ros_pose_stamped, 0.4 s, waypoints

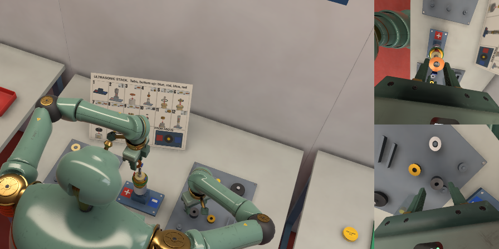R 416 -228 60, 0 0 -100, -73 69 0, 56. L 405 7 262, 0 1 -100, 100 -6 0, 36. Base. Camera -391 -360 1641, 59 15 -79, 33 -94 7
right_pose: {position: {x: 0.4156, y: -0.2279, z: 0.0602}, orientation: {x: 0.397, y: -0.918, z: 0.000, w: 0.002}}
right_gripper: {position: 0.0562}
left_pose: {position: {x: 0.4048, y: 0.0075, z: 0.2616}, orientation: {x: -0.728, y: -0.686, z: -0.002, w: 0.002}}
left_gripper: {position: 0.0359}
base: {forward: 0.0000, left: 0.0000, turn_left: 0.000}

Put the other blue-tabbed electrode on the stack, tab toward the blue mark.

right_pose: {position: {x: 0.4156, y: -0.2276, z: 0.0603}, orientation: {x: 0.397, y: -0.918, z: 0.000, w: 0.001}}
left_pose: {position: {x: 0.4069, y: -0.0051, z: 0.2436}, orientation: {x: -0.707, y: -0.707, z: -0.001, w: -0.001}}
left_gripper: {position: 0.0328}
base: {forward: 0.0002, left: 0.0002, turn_left: -0.001}
